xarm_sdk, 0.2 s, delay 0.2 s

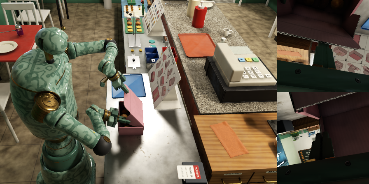R 454 -86 938, 94 -7 -34, 9 100 4, 2. L 452 43 1063, 53 -2 -85, 4 100 0, 0. Base. Camera 384 -1093 2045, 9 75 -66, 99 -10 3
right.set_servo_cartesian([453.7, -86.2, 938.3, 174.1, 69.9, 169.2])
right.set_gripper_position(17)
left.set_servo_cartesian([452.4, 42.8, 1063.1, -179.9, 32.2, 177.5])
left.set_gripper_position(0)
base.move(0.0, 0.0, 0.0)

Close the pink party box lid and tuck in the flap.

right.set_servo_cartesian([454.6, -86.8, 936.2, 174.4, 69.3, 169.3])
right.set_gripper_position(0)
left.set_servo_cartesian([423.4, 26.5, 1018.2, -179.6, 32.2, 177.5])
